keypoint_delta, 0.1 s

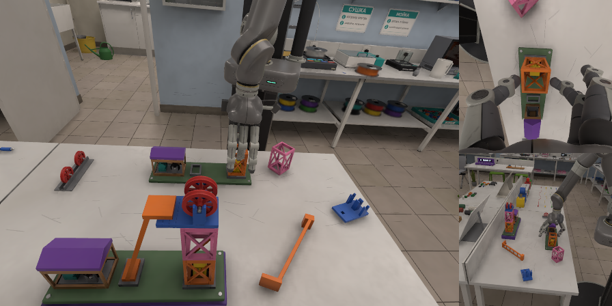R 61 402 583, -2 100 -2, 4 -2 -100, 59, tips 0 -42 176, 30 95 176, 0 40 178, -30 95 176. Camera 521, 5 59 81, 100 -8 0

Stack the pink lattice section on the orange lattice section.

R501482500500500509503501494t500496500i500518490m500503500r500518490
